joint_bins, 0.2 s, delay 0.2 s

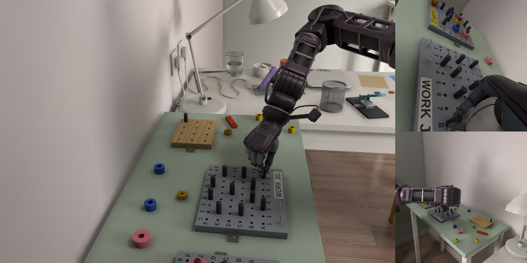R joints 99 54 -118 128 62 -37 31, 410 -84 41, -1 0 -100, 57 82 0, 1, tips 13 29 104, 13 47 106, 5 38 53, -8 35 47, -18 35 43. Torso joints 582. Base. Camera 403 672 538, 18 -87 -47, -98 -19 -3

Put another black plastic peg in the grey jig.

128 128 128 127 128 128 128 21 128 125 128 127 133 128 128 128 128 128 128 128 128 128 128 128 128 128 128
